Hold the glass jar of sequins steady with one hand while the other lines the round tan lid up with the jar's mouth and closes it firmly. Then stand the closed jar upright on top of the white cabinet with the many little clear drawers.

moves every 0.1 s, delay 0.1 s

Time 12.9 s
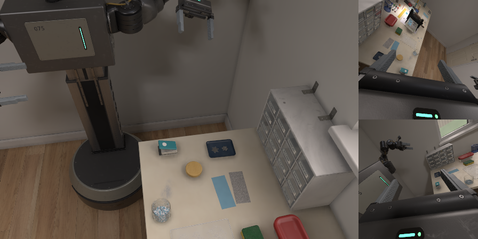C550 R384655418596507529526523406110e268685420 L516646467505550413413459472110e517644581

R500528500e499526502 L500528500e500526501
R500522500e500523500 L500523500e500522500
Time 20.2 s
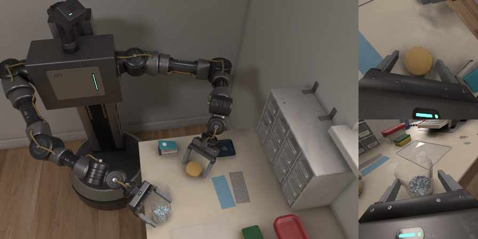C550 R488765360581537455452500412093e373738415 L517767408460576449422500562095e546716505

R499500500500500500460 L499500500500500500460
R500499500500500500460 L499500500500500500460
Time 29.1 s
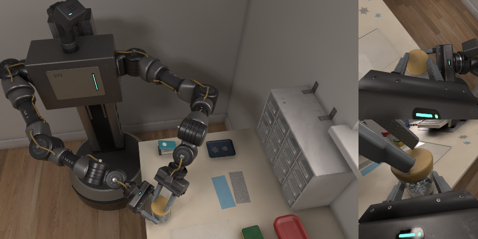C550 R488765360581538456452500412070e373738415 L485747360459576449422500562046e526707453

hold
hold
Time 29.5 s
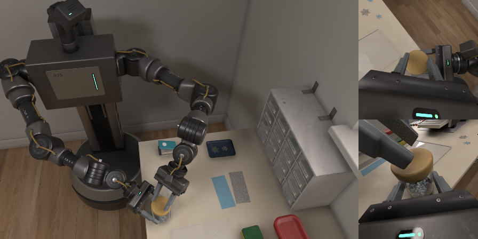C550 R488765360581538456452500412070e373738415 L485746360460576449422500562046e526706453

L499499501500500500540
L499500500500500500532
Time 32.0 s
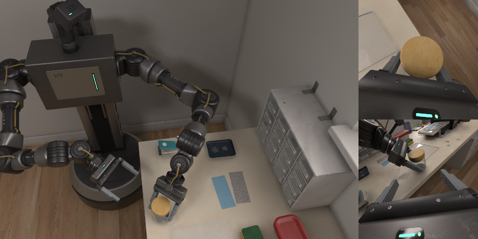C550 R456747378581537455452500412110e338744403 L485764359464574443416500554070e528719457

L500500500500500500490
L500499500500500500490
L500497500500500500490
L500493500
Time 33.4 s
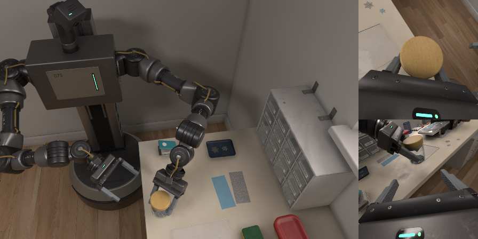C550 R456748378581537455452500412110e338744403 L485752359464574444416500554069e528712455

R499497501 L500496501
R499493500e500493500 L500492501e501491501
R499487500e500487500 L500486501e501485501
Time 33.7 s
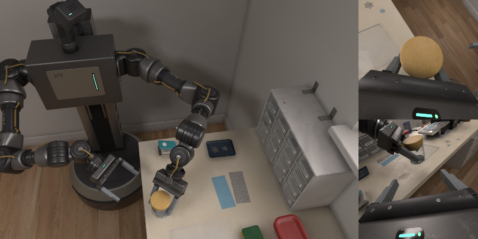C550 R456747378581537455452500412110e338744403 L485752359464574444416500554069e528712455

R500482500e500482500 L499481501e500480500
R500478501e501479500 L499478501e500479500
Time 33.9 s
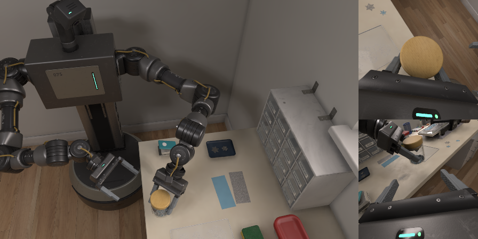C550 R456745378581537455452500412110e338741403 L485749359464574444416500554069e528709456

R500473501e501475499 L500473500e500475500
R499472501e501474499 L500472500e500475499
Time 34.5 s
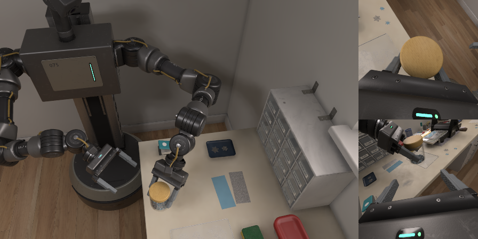C550 R456731378581537455452500412110e338728403 L485735359464574444416500554069e528696455

R499480500e500480500 L500478500e500480500
R499480501e500480500 L499479501e500480500
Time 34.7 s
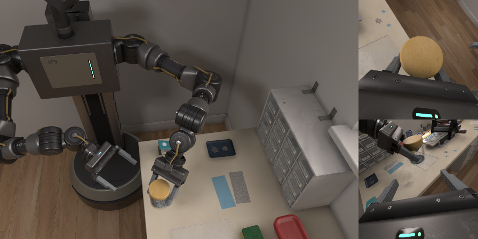C550 R456727378581537455452500412110e338724403 L485731359464574444416500554069e528692455

R499479500e500479500 L499478501e500480500
R500479500e500479500 L500479501e500479500
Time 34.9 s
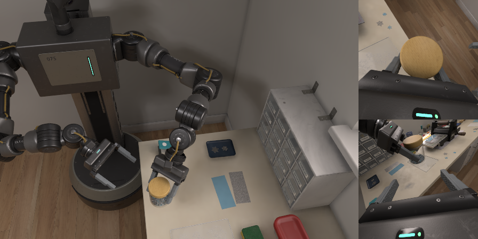C550 R456723378581537455452500412110e338720403 L485727359464574444416500554069e528688455

R500479500e500480501 L500479500e500479500
R500478501e500479501 L500478500e500478500
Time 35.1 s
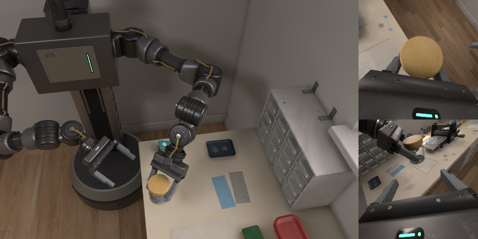C550 R456718378581537455452500412110e338715403 L484723359464574444416500554069e528683455

R500476501e500477500 L500476500e500476500
R499476501e500477500 L499475501e500477500
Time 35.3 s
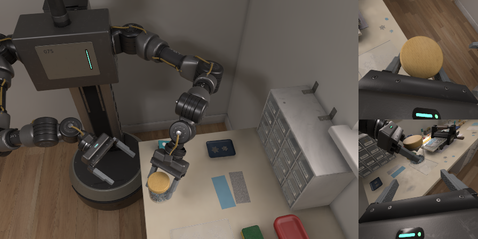C550 R456714378581537455452500412110e338711403 L485718359464574444416500554069e528679455

R499476500e500477500 L500475501e500477500
R499477500e500477500 L499476501e500477500
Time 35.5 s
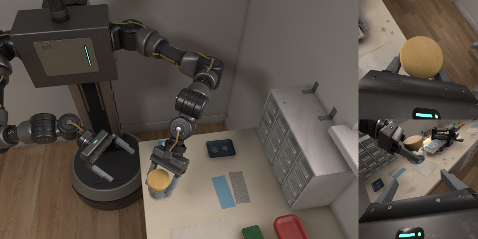C550 R456709378581537455452500412110e338707403 L485714359464574444416500554069e528674455

R500478500e500478500 L500478501e500477500
R500478501e500478500 L500477501e500477500
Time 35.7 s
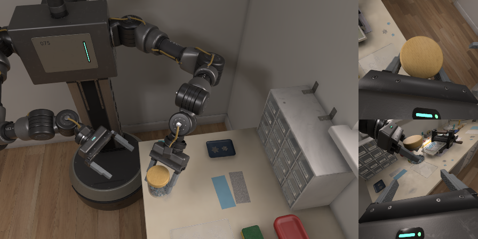C550 R456705378581537455452500412110e338702403 L485709359464574444416500554069e528670455

R500478501e500478500 L500476500e500477500
R500477501e500477500 L500476500e500477500
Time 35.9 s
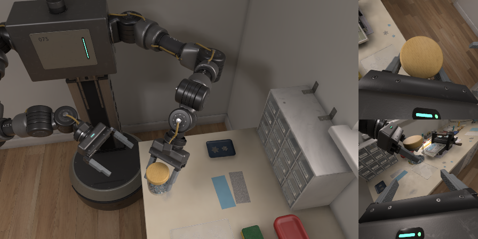C550 R456700378581537455452500412110e338698403 L485705359464574444416500554069e528665455

R499476500e500476500 L499476501e500477500
R499477500e500477500 L499477501e500477500
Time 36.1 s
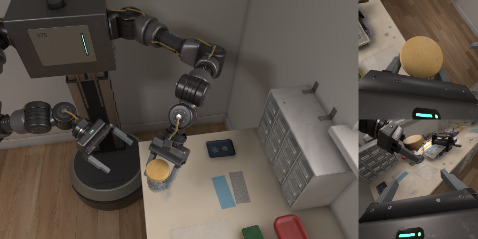C550 R456696378581537455452500412110e338693403 L485700359464574444416500554069e528661455

R499481500e499480501 L500480501e500479501
R500487501e499485502 L500486500e500484501
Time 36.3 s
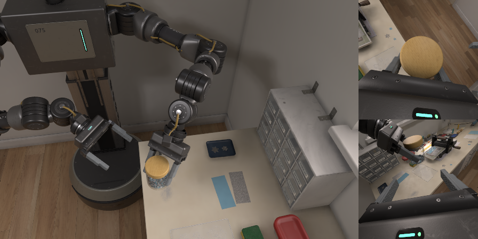C550 R456691378581537455452500412110e338688403 L484695359464574444416500554069e528656455

R500492500 L500491500
hold
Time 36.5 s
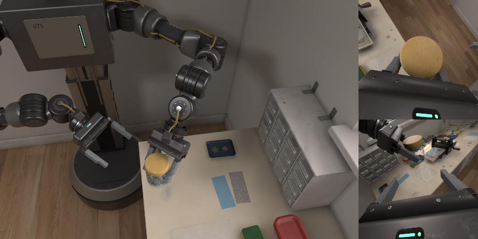C550 R456688378581537455452500412110e338685403 L485692359464574444416500554069e528653455

hold
hold
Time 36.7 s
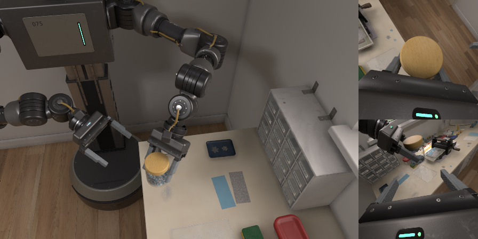C550 R456688378581537455452500412110e338684404 L485692359464574444416500554069e528652456

hold
hold
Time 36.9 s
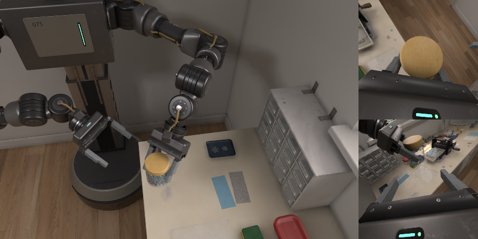C550 R456688378581537455452500412110e338684403 L485692359464574444416500554069e528652456

L505498504500499500500
L512498507500497500500
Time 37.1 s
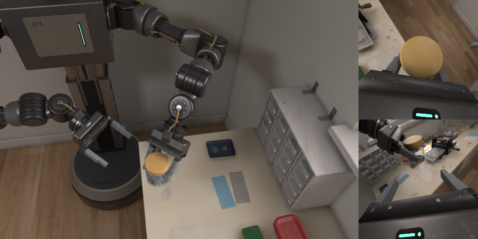C550 R456688378581537455452500412110e338684403 L485692359464574444416500554069e528652455

L524497512500494500500
R500499501 L534497517500491500500
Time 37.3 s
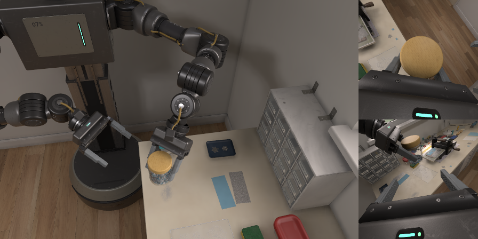C550 R456688378581537455452500412110e338684403 L488692361465574443414500552069e529652457

L544497523500489500500
L550497526500488500500
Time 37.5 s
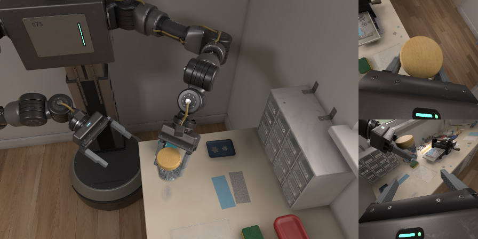C550 R456688378581537455452500412110e338684403 L495692364470574441411500546069e532652462

L553496527500487500500
L553496527500487500500
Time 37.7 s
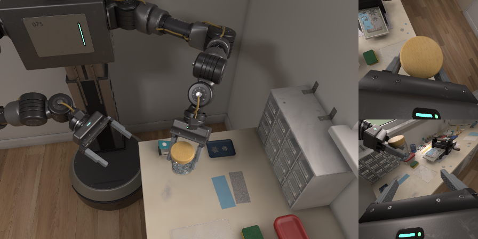C550 R456688378581537455452500412110e338684403 L506691370475574438408500538069e536652469

L553497527500486500500
L553497528500486500500
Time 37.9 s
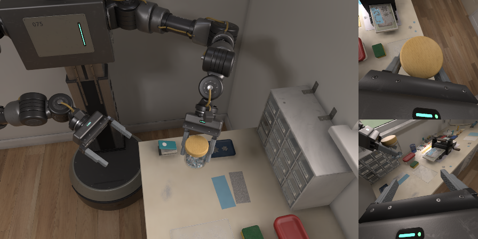C550 R456688378581537455452500412110e338684403 L516691375480574436404500529069e540652476

L553497528500486500500
L554497528500487500500
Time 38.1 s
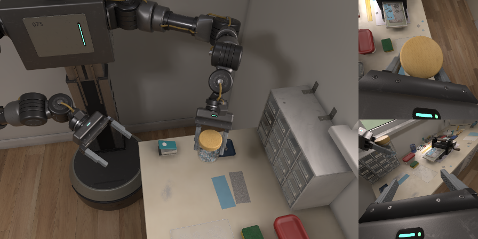C550 R456688378581537455452500412110e338684403 L527690380487574434402500520069e542652483

L553497527500487500500
L553497527500487500500
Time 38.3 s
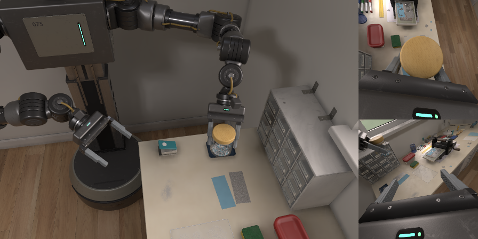C550 R456688378581537455452500412110e338684403 L538690386492574433401500511069e544651490

L553496527500486500500
L553496528500486500500
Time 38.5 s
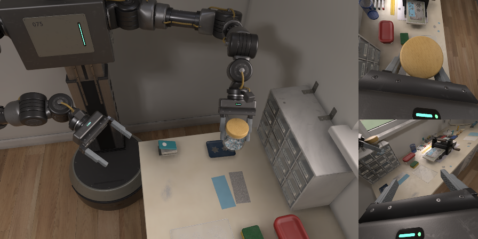C550 R456688378581537455452500412110e338684403 L549690391498574433400500502069e545651495

L552496528500486499500
L552497528500487499500
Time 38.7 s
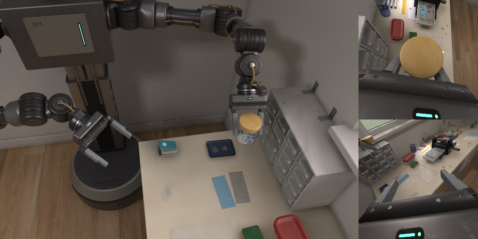C550 R456688378581537455452500412110e338684403 L560689397505574433400499492069e546651500

L552497528500487500500
L552497528500487500500
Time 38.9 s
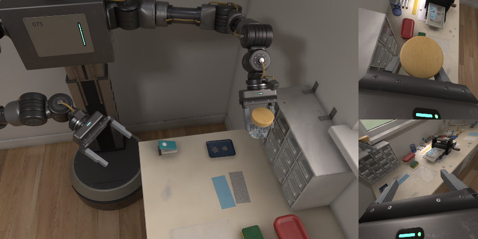C550 R456688378581537455452500412110e338684403 L570689402511574434401500483069e547650504

L552497528500486500500
L550497529500486499500
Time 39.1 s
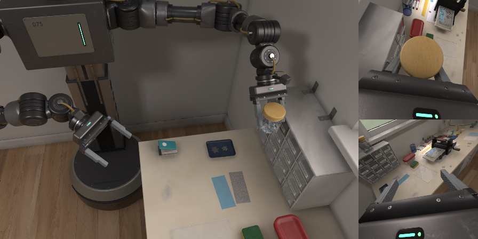C550 R456688378581537455452500412110e338684403 L581688408517575435403500474069e547650507

L548498530500487499500
L547499531500487499500
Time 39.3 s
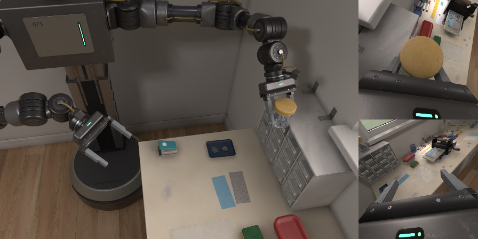C550 R456688378581537455452500412110e338684403 L591688414523574437406500465069e547649509

L544501530499487500500
L542503529499488500500
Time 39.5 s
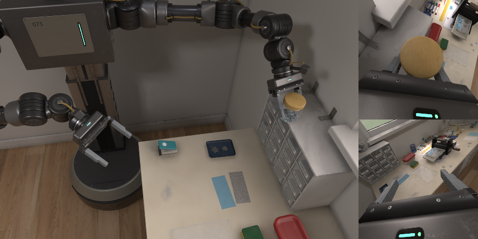C550 R456688378581537455452500412110e338684403 L600688420529574440410500457069e547649510

L536506525500490500500
L529509519500492500500
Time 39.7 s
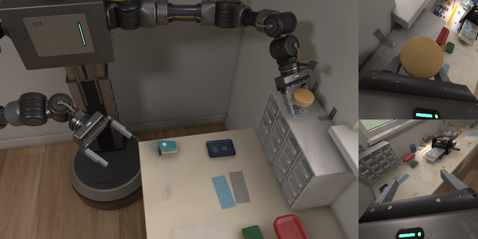C550 R456688378581537455452500412110e338684403 L609689425533574442413499450069e547649511

L519512512
L511513506500498499500
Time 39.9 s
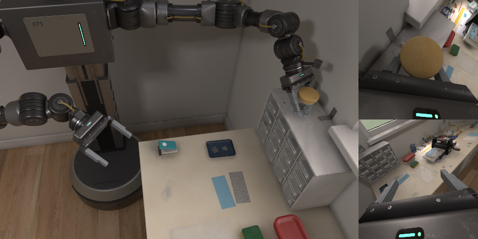C550 R456688378581537455452500412110e338684403 L614692429536574443416499446069e547649511

L505512502
L501509501
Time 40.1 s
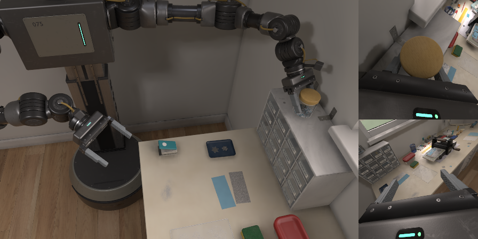C550 R456688378581537455452500412110e338684403 L616695429537574444417500445069e547650511

L499505501
L499502501
